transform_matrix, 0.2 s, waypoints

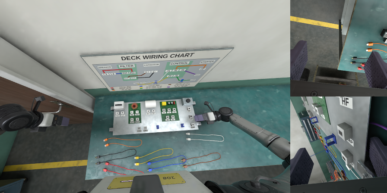R 293 -376 57, -4 89 -45, 5 -45 -89, 93. L 299 452 252, 0 0 -100, 0 -100 0, 94. Base. Head -4 69. Camera 215 -3 766, 36 -2 -93, -6 -100 0
right matrix: 0.998 0.054 -0.040 0.293 0.060 -0.452 0.890 -0.376 0.030 -0.890 -0.455 0.057; gripper: 0.093
left matrix: 1.000 0.000 -0.002 0.299 0.000 -1.000 0.003 0.452 -0.002 -0.003 -1.000 0.252; gripper: 0.094
base: 0.000 0.000 0.000
head: -0.064 1.201

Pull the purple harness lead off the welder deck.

right matrix: 0.997 0.069 -0.042 0.294 0.070 -0.468 0.881 -0.377 0.041 -0.881 -0.471 0.057; gripper: 0.087
left matrix: 1.000 0.000 0.000 0.300 0.000 -1.000 0.000 0.451 0.000 0.000 -1.000 0.251
base: 0.000 0.001 0.001
